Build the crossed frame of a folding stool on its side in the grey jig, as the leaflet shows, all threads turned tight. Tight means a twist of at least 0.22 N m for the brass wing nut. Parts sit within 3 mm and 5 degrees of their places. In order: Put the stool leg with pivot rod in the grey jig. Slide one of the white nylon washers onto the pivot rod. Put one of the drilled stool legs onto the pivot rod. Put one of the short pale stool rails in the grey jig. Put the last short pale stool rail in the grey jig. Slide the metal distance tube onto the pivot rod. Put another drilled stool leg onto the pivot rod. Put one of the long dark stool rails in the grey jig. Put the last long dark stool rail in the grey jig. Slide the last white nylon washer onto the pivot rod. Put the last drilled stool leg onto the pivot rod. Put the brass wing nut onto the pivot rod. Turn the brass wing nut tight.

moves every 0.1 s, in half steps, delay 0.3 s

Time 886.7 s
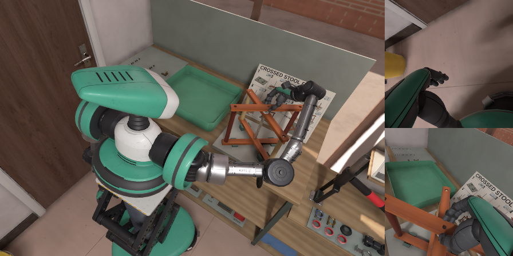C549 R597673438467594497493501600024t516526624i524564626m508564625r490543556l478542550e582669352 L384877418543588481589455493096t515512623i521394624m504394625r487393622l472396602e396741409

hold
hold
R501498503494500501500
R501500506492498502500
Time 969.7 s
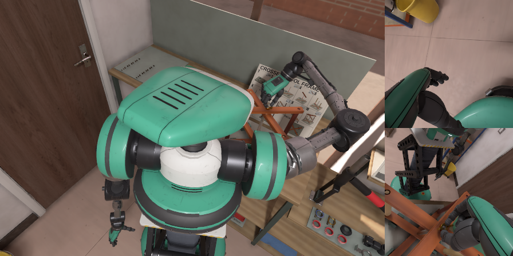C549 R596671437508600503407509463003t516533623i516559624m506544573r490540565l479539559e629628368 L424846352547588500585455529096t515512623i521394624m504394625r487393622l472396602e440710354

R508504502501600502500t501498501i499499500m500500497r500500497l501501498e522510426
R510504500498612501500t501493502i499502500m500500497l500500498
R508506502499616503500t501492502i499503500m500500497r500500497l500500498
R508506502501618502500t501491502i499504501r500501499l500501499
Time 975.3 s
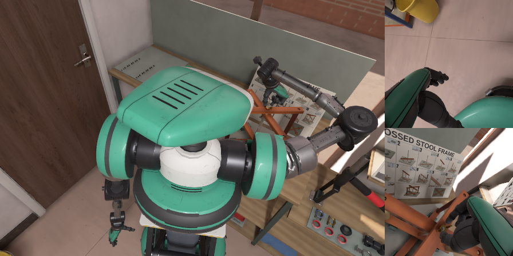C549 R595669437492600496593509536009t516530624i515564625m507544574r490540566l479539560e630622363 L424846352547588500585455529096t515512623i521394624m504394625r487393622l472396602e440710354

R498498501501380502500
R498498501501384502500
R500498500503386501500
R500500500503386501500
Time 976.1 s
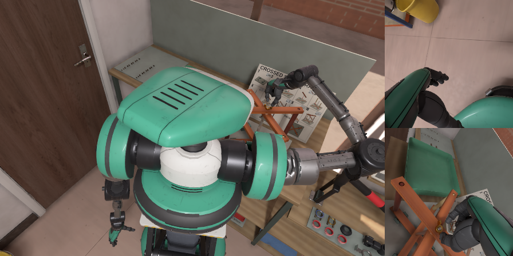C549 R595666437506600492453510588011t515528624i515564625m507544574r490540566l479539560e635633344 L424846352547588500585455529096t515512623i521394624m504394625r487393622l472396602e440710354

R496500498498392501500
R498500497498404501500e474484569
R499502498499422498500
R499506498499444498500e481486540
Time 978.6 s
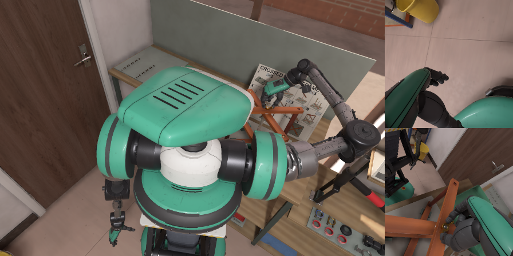C549 R596673437509600499401509512011t514529625i515566626m506544575r490540566l479539559e633630358 L424846352547588500585455529096t515512623i521394624m504394625r487393622l472396602e440710354

R503498501501568502500t502502499i501496498
R503498501501568502500t502502499
R503498501501566502500i500496499
R503498501500550500500t500501500i500499500
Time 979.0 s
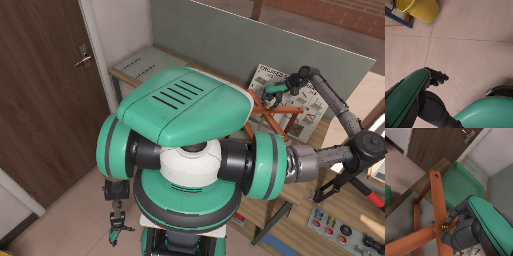C549 R595673437508600495418509557010t514530625i515565626m506544575r490540566l479539559e635632349 L424846352547588500585455529096t515512623i521394624m504394625r487393622l472396602e440710354

R501498502500534500500t500505499i500495499m500500499r500500499l500500499
R500500500500494500500t500511497i501490497m500500497r500500497l500500497
Rt501514496i502486496l501500497
Rm500500497r500500497
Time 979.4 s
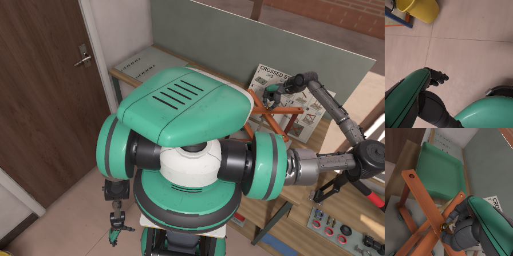C549 R595673437505600493451509587007t516531624i516564625m506544575r490540566l479539559e636634343 L424846352547588500585455529096t515512623i521394624m504394625r487393622l472396602e440710354

Rt501508498i501490497m500500497r500500497l501501498
R502500499t501509497m500500497l501501498
R502500499500502500500t501505499i500494499m500500497r500500497l500500498
R504500502500514500500t500501500i500499500m500500497r500500497l500500498
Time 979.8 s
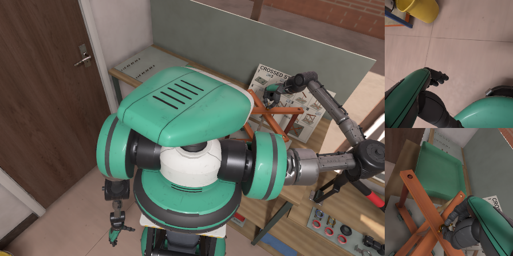C549 R595673437505600493449509586000t515539622i517558624m506544571r490540563l479539557e636634343 L424846352547588500585455529096t515512623i521394624m504394625r487393622l472396602e440710354

R504500502498526501500t501500500m500500497
R504502502498532501500t500499500i500500499r499501499l500501499
R503502501500532500500t500498501i500501500m500500499r499502500l500501500
R504500499500532500500t500497501m500500502r500501502l500500502
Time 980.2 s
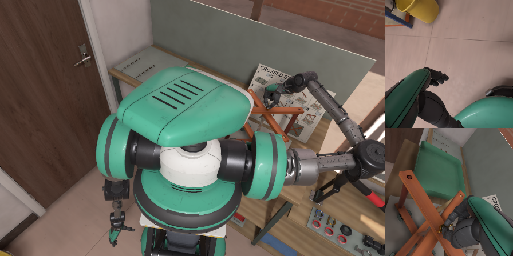C549 R595672437505600493453509588000t515539623i516558625m507544568r491540560l479539554e636634343 L424846352547588500585455529096t515512623i521394624m504394625r487393622l472396602e440710354

R504500499500532500500t500497501i499502501m500500503r500501503
R503502501500532500500t500497501m500500504r500500503l501499503
R503502501500532500500r500500502
R503502501500532500500t500497501i500501500m500500503r500499502l500500502
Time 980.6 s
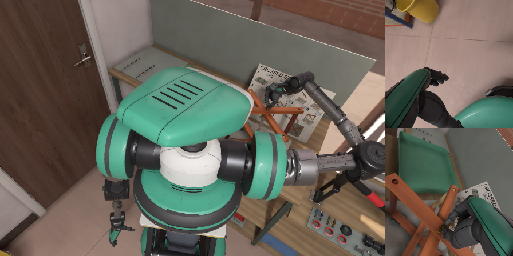C549 R596672437502600491474509596000t515538623i516559625m507544566r490541559l478541554e636634342 L424846352547588500585455529096t515512623i521394624m504394625r487393622l472396602e440710354

R502502499500528500500
R502502499500518500500r500500502l500500501
Rm500500501
Rl501500501
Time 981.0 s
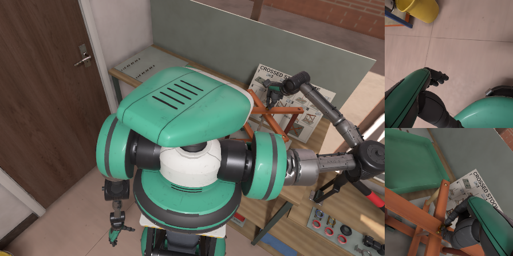C549 R596672437500600491498509600001t515536624i516560625m507544570r490541562l479540557e636634343 L424846352547588500585455529096t515512623i521394624m504394625r487393622l472396602e440710354

hold
R500502500498502501500
R498502501498516501500m499500501
R499502503498530501500
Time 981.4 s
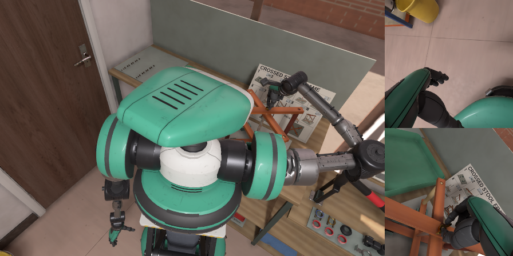C549 R596672437500600492506508599002t515535624i516561625m507544572r490541564l479540558e636634343 L424846352547588500585455529096t515512623i521394624m504394625r487393622l472396602e440710354

R498502501499536498500
R498502501499538498500
R500502500500538500500t501497500i499501500
R500502500498538501500e496484519
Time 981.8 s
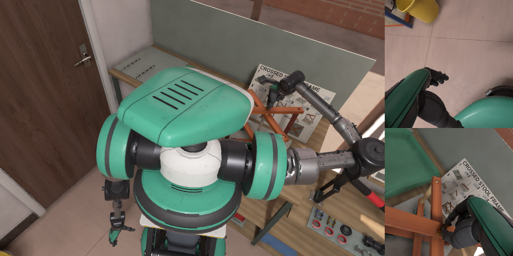C549 R596672438498600491521509597002t514535624i516561625m506544573r490541564l479540558e636633345 L424846352547588500585455529096t515512623i521394624m504394625r487393622l472396602e440710354

R499502498498540501500t502497500
R499502498500540500500
R499502498499538498500
R499500498497538499500
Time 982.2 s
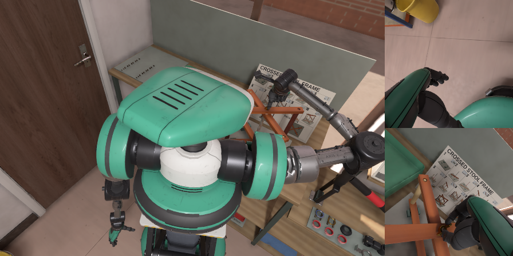C549 R596672438496600492544509589003t513534624i516561625m506544573r490541564l479540558e635631349 L424846352547588500585455529096t515512623i521394624m504394625r487393622l472396602e440710354

R497500499498540501500
R497502499500536500500
R497502499499522498500
R497500499
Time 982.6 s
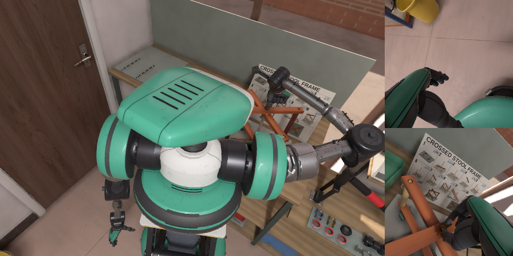C549 R597672438493600493571509570004t513534623i515562625m506544573r490541564l479540558e634629354 L424846352547588500585455529096t515512623i521394624m504394625r487393622l472396602e440710354

hold
hold
R497500499501514502500
R497500499501528502500
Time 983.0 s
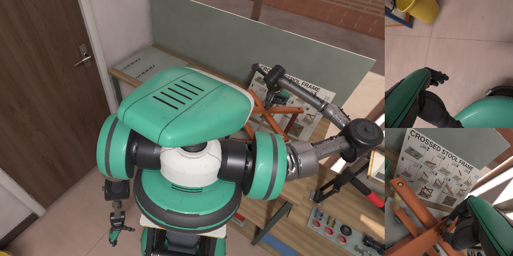C549 R597672438493600494580509559004t513534623i515562625m506544573r490541564l479540558e632627358 L424846352547588500585455529096t515512623i521394624m504394625r487393622l472396602e440710354

R496500501500534500500
R496500501498534501500
R497500499498534501500e488486525
R497500499500534500500
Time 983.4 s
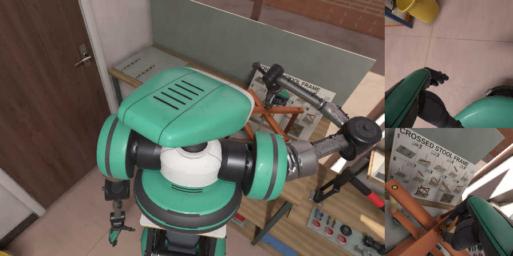C549 R597672437492600496587509548004t513534623i515562625m506544573r490541564l479540558e632627360 L424846352547588500585455529096t515512623i521394624m504394625r487393622l472396602e440710354

R496500498500534500500
R497500499498534501500
R497500499498534501500
R497500499500532500500e489486520
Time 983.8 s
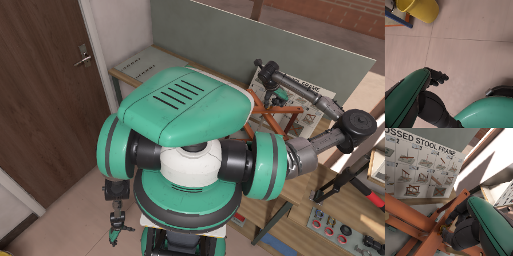C549 R596672437491600498596509528004t513534623i515562625m506544573r490541564l479540558e630625365 L424846352547588500585455529096t515512623i521394624m504394625r487393622l472396602e440710354

R497500499500520500500
hold
R500500500
hold
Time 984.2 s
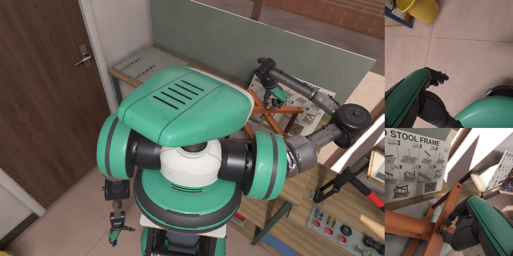C549 R596672437491600500600509502005t513533624i515563625m506544573r490541564l479540558e627623369 L424846352547588500585455529096t515512623i521394624m504394625r487393622l472396602e440710354

R500500500500498500500r500500501
R501494502500482500500t502498501l500500501
R501486502499464498500t502497501i500501500m500500501
R499478503500438500500i500502500l500499501
R499476503500416500500t501498500r500499501
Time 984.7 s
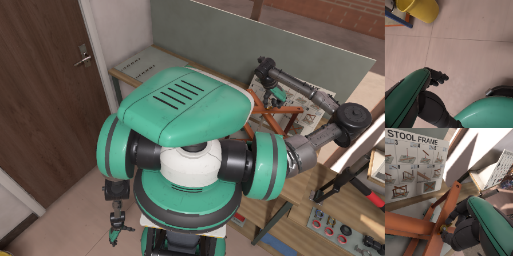C549 R596672437491600500600509503006t514532624i515563625m506544573r490541565l479540558e627623369 L424846352547588500585455529096t515512623i521394624m504394625r487393622l472396602e440710354

R499478503502398499500t500499500e526518429
R499484503502388499500e526524421
R498490501503382501500e522532422
R496496501503380501500
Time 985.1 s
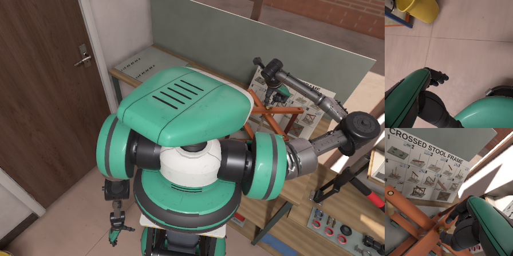C549 R596668438492600495585509551010t515529625i515564625m506544574r490540566l479539559e631624362 L424846352547588500585455529096t515512623i521394624m504394625r487393622l472396602e440710354

R496498501503382501500
R497500499503384501500
R497498499501384502500
R497498499501386502500
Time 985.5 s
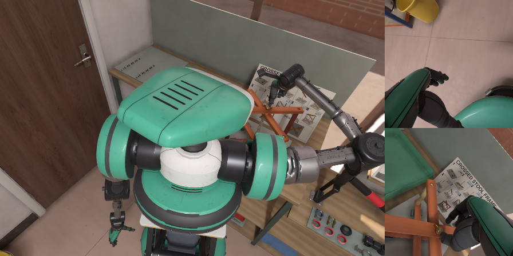C549 R596667438498600491527510596010t515529625i515564625m506544574r490540566l479539559e635630347 L424846352547588500585455529096t515512623i521394624m504394625r487393622l472396602e440710354

R497500499501384502500
R496502498501382502500e490480553
R496500498500382500500
R498498497500386500500
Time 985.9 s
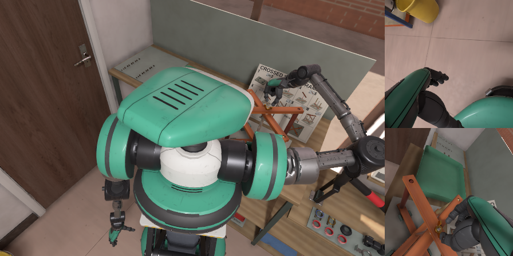C549 R595666438506600493437510577010t515529625i515564625m506544574r490540566l479539559e635632346 L424846352547588500585455529096t515512623i521394624m504394625r487393622l472396602e440710354

R497500495500396500500
R498500497500410500500
R498504497497432499500e478488549
R498508497497452499500
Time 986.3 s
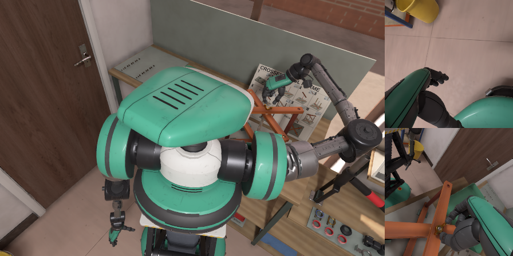C549 R595666437509600500400509503010t515529625i515564625m506544574r490540566l479539559e632628358 L424846352547588500585455529096t515512623i521394624m504394625r487393622l472396602e440710354

R499504498499472498500
hold
R502500499500498500500
hold
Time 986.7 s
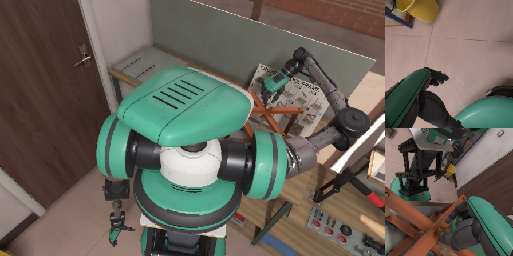C549 R595667437507600503409508459010t515529625i515564625m506544574r490540566l479539559e628627368 L424846352547588500585455529096t515512623i521394624m504394625r487393622l472396602e440710354

hold
R500510500499504498500t500502500i500499500
R502520499499510498500t500505499i500497499r500500499
R502522499500512500500t500502500i500499500r500501500
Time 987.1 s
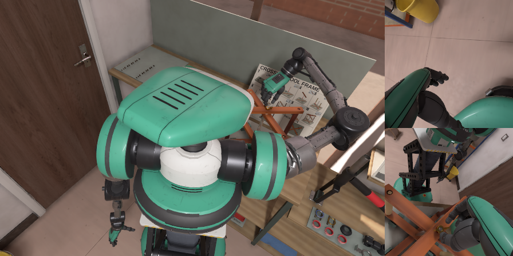C549 R595668437507600504410508457010t515529625i515564625m506544574r490540566l479539559e628627369 L424846352547588500585455529096t515512623i521394624m504394625r487393622l472396602e440710354

R500518500500514500500
R500512500500518500500
R501506502500524500500t500499500
R501500502500528500500
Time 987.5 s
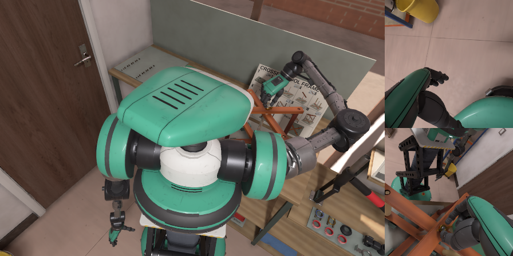C549 R595671437508600503408509463006t515532624i516562625m506544574r490540566l479539559e629628368 L424846352547588500585455529096t515512623i521394624m504394625r487393622l472396602e440710354

R498500501500532500500
R498498501501542502500
R501498502501550502500
R503498501500556500500
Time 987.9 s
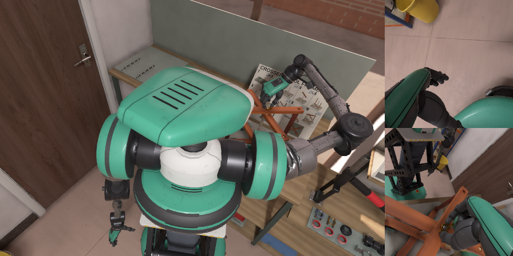C549 R595672437509600501402509481008t515531624i516563625m506544574r490541566l479539559e630629365 L424846352547588500585455529096t515512623i521394624m504394625r487393622l472396602e440710354

R501498502500560500500e512500458
R502500503501564502500i499499500
R502500503501566502500t501501500
R504500502500568500500
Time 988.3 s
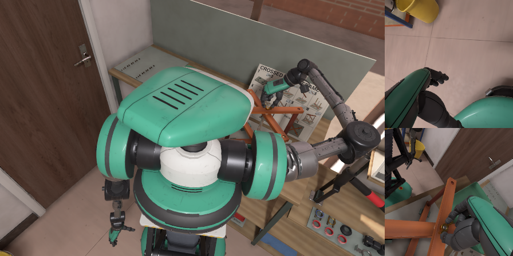C549 R595672437509600498402510518009t514530624i516564625m506544574r490541566l479539559e633631358 L424846352547588500585455529096t515512623i521394624m504394625r487393622l472396602e440710354

R504498502500566500500t502501500
R504498502501550502500i499498500
R501500502500500500500i500497499
Rt503501500
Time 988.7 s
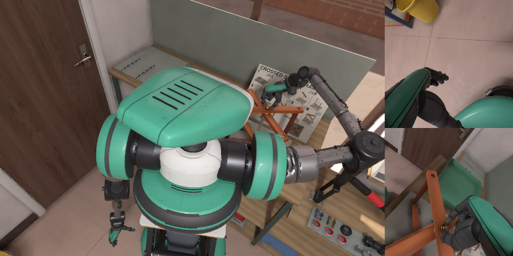C549 R595672437507600494422510562009t514531624i515564626m506544574r490541566l479539559e635632349 L424846352547588500585455529096t515512623i521394624m504394625r487393622l472396602e440710354

Ri500497499
hold
hold
R502500499500502500500
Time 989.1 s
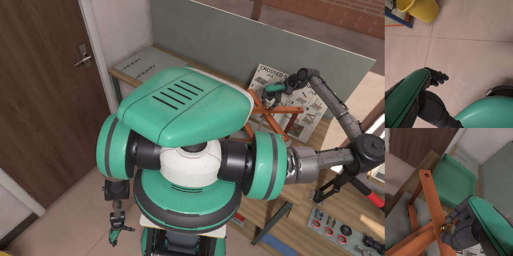C549 R595673438507600493426510567008t515530625i515563625m506544574r490541566l479539559e635633348 L424846352547588500585455529096t515512623i521394624m504394625r487393622l472396602e440710354

R502500499500516500500t501502499
R503500498501532502500
R503498498501538502500i499497499
R503498501500540500500
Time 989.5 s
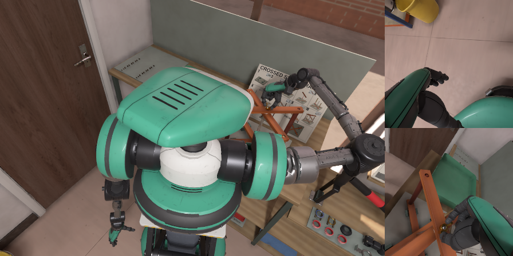C549 R595673438507600493427510568008t515530625i515563626m506544574r490541566l479539559e635633348 L424846352547588500585455529096t515512623i521394624m504394625r487393622l472396602e440710354

R504500502500540500500t503502500
R504500502500540500500t504503500
R504498502500540500500
R506498501500540500500t505504499
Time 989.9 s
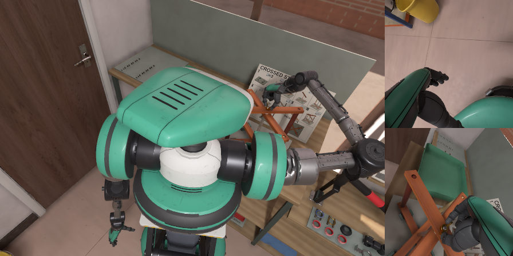C549 R595673437505600492449509585009t513530624i515563625m506544574r490541566l479539559e636634344 L424846352547588500585455529096t515512623i521394624m504394625r487393622l472396602e440710354

R506500501500540500500
R506500501500538500500t506504499
R506500501500530500500t506505499
R506500501499522498500t507506499
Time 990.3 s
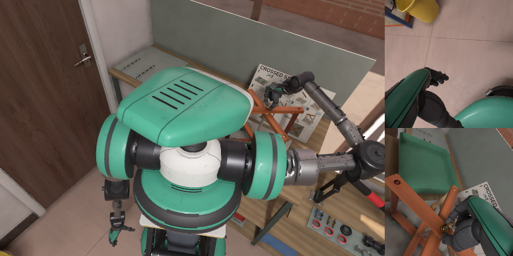C549 R595672438502600491475509596009t513529624i515563625m506544574r490541566l479539559e636634343 L424846352547588500585455529096t515512623i521394624m504394625r487393622l472396602e440710354

R506500501499516498500t508506499
R504500499500514500500t509506499
R504500499500514500500t509507499
R504498499499514498500
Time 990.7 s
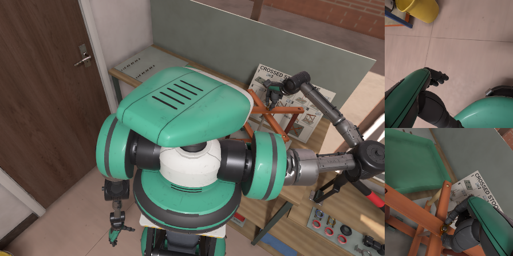C549 R596672438500600491493509599009t512529624i516563625m506544574r490541566l479539559e636634343 L424846352547588500585455529096t515512623i521394624m504394625r487393622l472396602e440710354

R504498502499510498500t510508499
hold
Rt510508499
R502500499500500500500
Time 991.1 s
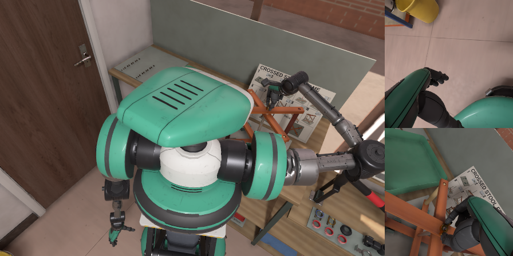C549 R596672438500600491502509600009t513529624i516563625m506544574r490541566l479539559e636634343 L424846352547588500585455529096t515512623i521394624m504394625r487393622l472396602e440710354

Rt511509499
Rt511509498
hold
R501500502t512508498
R501500502500500500500t512507498i498498500
